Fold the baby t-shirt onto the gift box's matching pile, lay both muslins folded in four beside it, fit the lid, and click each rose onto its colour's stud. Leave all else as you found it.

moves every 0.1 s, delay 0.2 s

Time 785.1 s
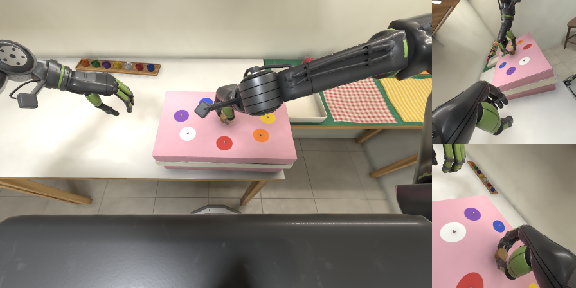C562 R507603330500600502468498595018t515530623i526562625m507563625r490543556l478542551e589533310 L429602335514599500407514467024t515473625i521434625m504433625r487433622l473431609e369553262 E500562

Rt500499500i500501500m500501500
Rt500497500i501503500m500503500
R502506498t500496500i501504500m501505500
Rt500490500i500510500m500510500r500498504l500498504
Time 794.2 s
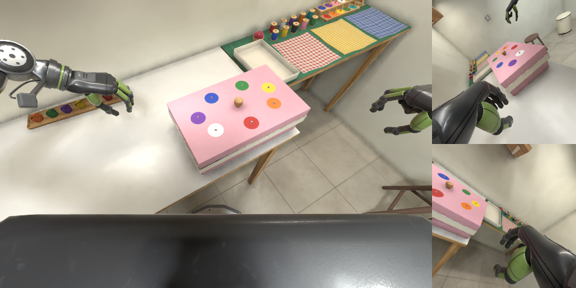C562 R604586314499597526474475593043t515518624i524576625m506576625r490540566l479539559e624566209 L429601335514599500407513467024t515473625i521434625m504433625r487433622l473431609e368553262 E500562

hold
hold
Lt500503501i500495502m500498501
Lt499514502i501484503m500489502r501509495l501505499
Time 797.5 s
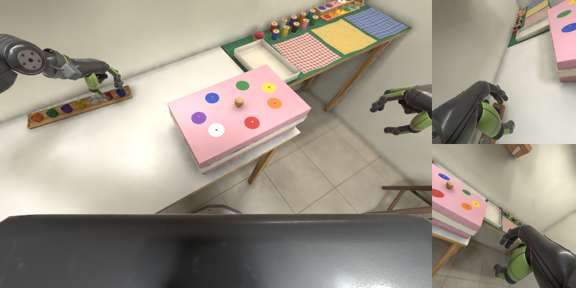C562 R604585314499597526474475593043t515518624i524576625m506576625r490540566l479539559e625566209 L414604358504600502462503408044t515483624i524424625m506424625r490460566l479461559e370553266 E500562

L491504516500485501500
L490504516500487501500
L491506515500489501500
L491506515500490500500
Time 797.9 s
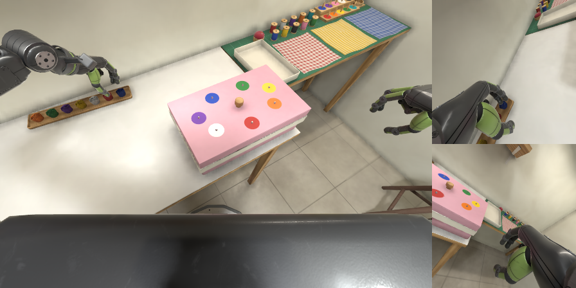C562 R604586314499597526474475593043t515518624i524576625m506576625r490540566l479539559e625566209 L410606365501600501485501401044t515483624i524424625m506424625r490460566l479461559e372553271 E500562

L491507515500490500500
L491507515501490501500
L492507514501490501500
L493506513500490500500
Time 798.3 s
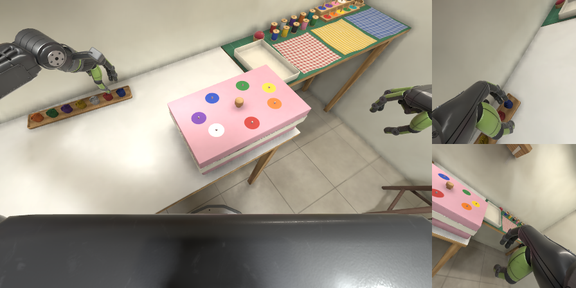C562 R604586314499597526474475593043t515518624i524576625m506576625r490540566l479539559e625566208 L406609371501600501500501400044t515483624i524424625m506424625r490460566l479461559e374554276 E500562

L493506513500489500500
L494507512501489500500
L494507511501490500500
L494506510500490501500
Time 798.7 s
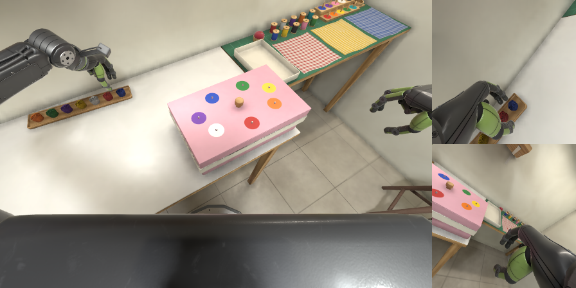C562 R604586314499597526474475593043t515518624i524576625m506576625r490540566l479539559e625566208 L403612377501600501516501401044t515483624i524424625m506424625r490460566l479461559e377556281 E500562

L495506510500490501500
L496506509500490500500
L496506508500492500500
L496505507500494500500
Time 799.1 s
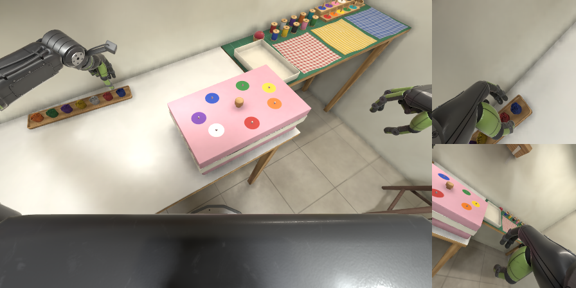C562 R604586314499597526474475593043t515518624i524576625m506576625r490540566l479539559e625566208 L401615382500600501531501405044t515483624i524424625m506424625r490460566l479461559e381558285 E500562

L496505506
L497504505501498500500e504499506
L498504504
L498503503500499501500
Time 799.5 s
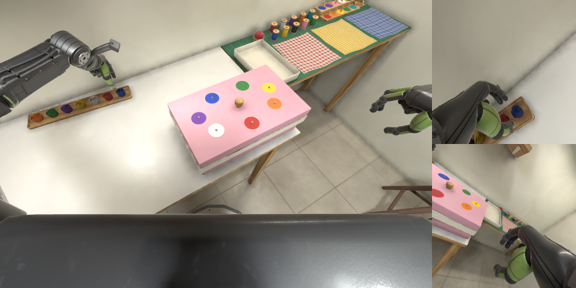C562 R604586314499597526474475593043t515518624i524576625m506576625r490540566l479539559e625566208 L400618385501600501538501407044t515483624i524424625m506424625r490460566l479461559e384560289 E500562

L498504502500499501500
L499504502500499500500
L499504501
L499503501500499500500
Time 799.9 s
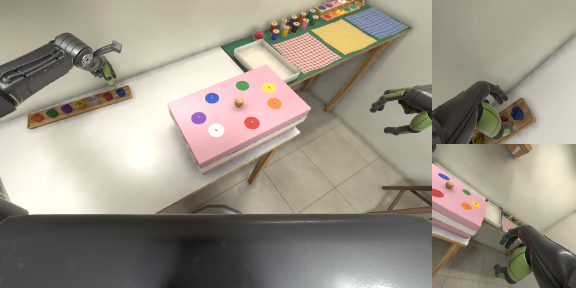C562 R604586314499597526474475593043t515518624i524576625m506576625r490540566l479539559e625566208 L399620387500600501540501408044t515483624i524424625m506424625r490460566l479461559e385560290 E500562

L499502500501498500500
L500502499
L500501499500499500500
L500501500
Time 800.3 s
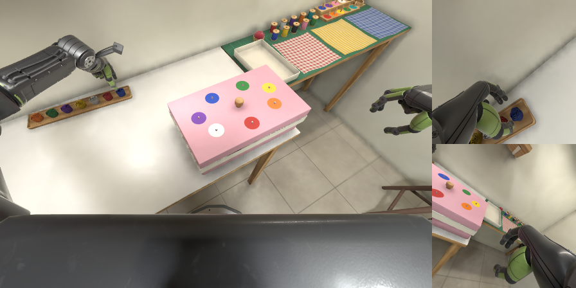C562 R604586314499597526474475593043t515518624i524576625m506576625r490540566l479539559e625566208 L399622387500600502542501409044t515483624i524424625m506424625r490460566l479461559e386561291 E500562

L500501500
L500502499500499500500
hold
hold
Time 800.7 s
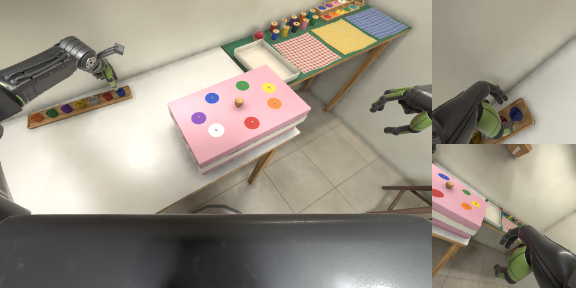C562 R604586314499597526474475593043t515518624i524576625m506576625r490540566l479539559e625566208 L399623387500600501542501409044t515483624i524424625m506424625r490460566l479461559e386561291 E500562

L500500499
hold
hold
hold
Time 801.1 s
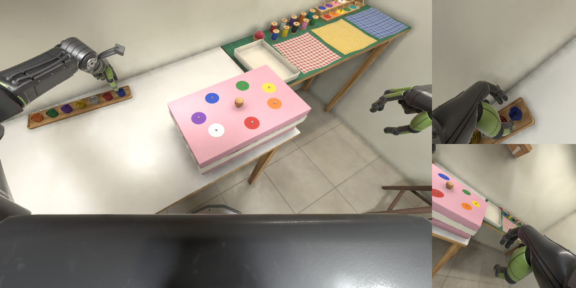C562 R604586314499597526474475593043t515518624i524576625m506576625r490540566l479539559e625566208 L399623387500600501543501410044t515483624i524424625m506424625r490460566l479461559e386561292 E500562

L500500499t500499500i500501500
L500502499500499500500t500494500i500503500m500503500r500500499l500500499
L501504499t500499500i500501500m500501500l500500501
L501505500t500494499i500503499m500503499l500500499
L501505500t500498500i500502500m500501500l500500501
L500505499t500492499i500504499m500504499r500500499l500500499
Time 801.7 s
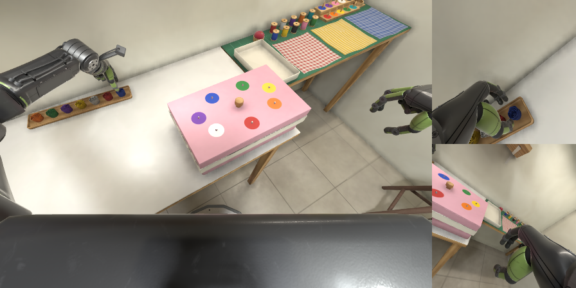C562 R604586314499597526474475593043t515518624i524576625m506576625r490540566l479539559e625566208 L399625387500600501544501410039t515479624i524426625m506425625r490460566l479461559e387562292 E500562

L499504499t500502501i500500501m500500501
L499504499m500500501r500500501l501500500
L500505499
L500505499t500502500
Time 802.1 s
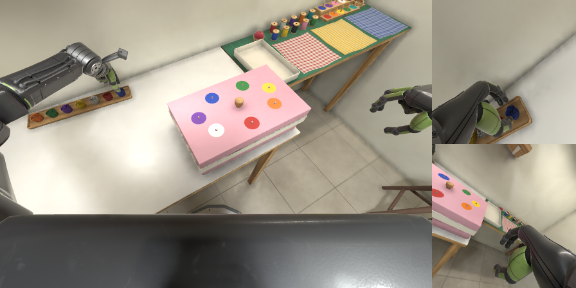C562 R604586314499597526474475593043t515518624i524576625m506576625r490540566l479539559e625566208 L399627387500600501544501410031t515475624i524429625m506428625r490460565l478461559e387563292 E500562

L500505499
L500505500
L499505500
L499504499
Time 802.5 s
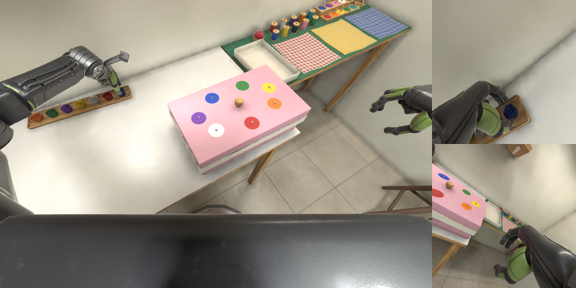C562 R604586314499597526474475593043t515518624i524576625m506576625r490540566l479539559e625566208 L399630387500600501544501410037t515479624i524427626m506427626r490460566l479461559e388564292 E500562

L500504499
L501505499
L500504499
L499502499
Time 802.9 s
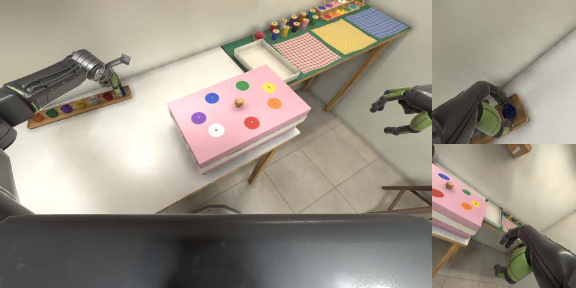C562 R604586314499597526474475593043t515518624i524576625m506576625r490540566l479539559e625566208 L399632387500600501544501410037t515479624i524427626m506427626r490460566l479461559e388565292 E500562

hold
hold
hold
hold
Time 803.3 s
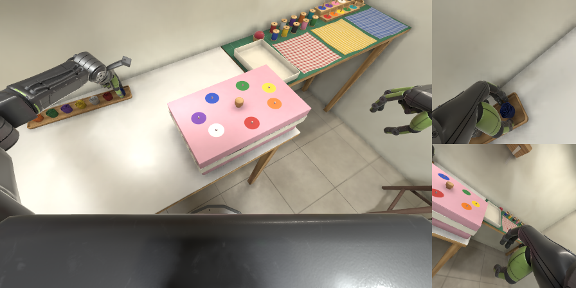C562 R604586314499597526474475593043t515518624i524576625m506576625r490540566l479539559e625566208 L399633387500600501544501410037t515479624i524427626m506427626r490460566l479461559e388566292 E500562

hold
hold
L499499500
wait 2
Lt500496500i500505500m500504500
Lt500495500i500507500m500506500
Lt500495500i500507500m500506500
Lt500499499i500503499m500501499
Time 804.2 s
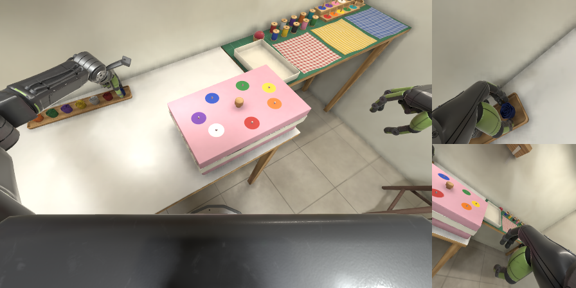C562 R604586314499597526474475593043t515518624i524576625m506576625r490540566l479539559e625566208 L399633387500600501544501410035t515479624i524428626m506428626r490460566l479461559e389566293 E500562

L500499499t501490498i499505498m500504498r500500499
Lt502478494i499510497m500509496r500500497l500500498
Lt503470490i498514496m500513495
Lt503472491r500500497l501500497
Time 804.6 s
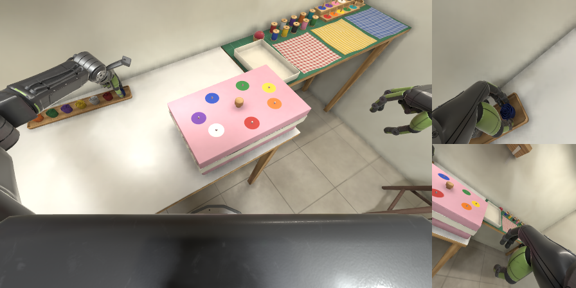C562 R604586314499597526474475593043t515518624i524576625m506576625r490540566l479539559e625566208 L399633387500600501544501410030t515477624i524433625m506432625r490460566l479461559e389566293 E500562

Li498515496m499514495r500500497
Lr500500497l501499497
Lr500500497
hold
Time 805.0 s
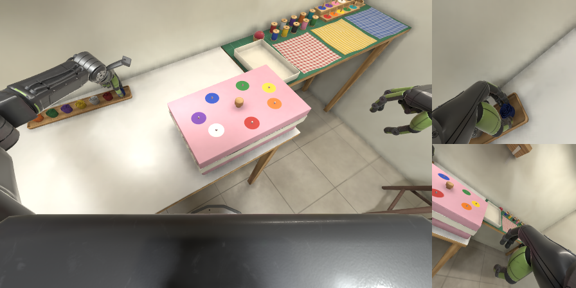C562 R604586314499597526474475593043t515518624i524576625m506576625r490540566l479539559e625566208 L399633387500600501544501410027t515474624i524433625m506432625r490460562l479461556e389566293 E500562

Lm500513495r500499497l500500498
hold
hold
L499497500r500499498l500499499
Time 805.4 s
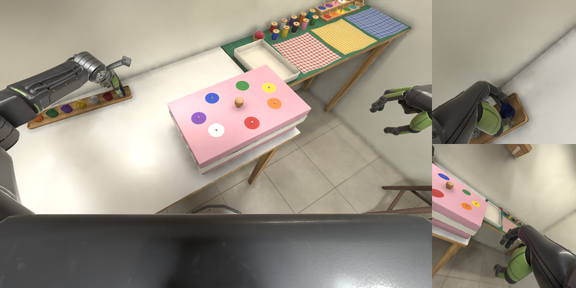C562 R604586314499597526474475593043t515518624i524576625m506576625r490540566l479539559e625566208 L399633387500600501544501410026t515475624i524434626m506433625r490460559l479460553e389566293 E500562

L499496500
L499495500
L499495499r499498499l500499499
L499494499
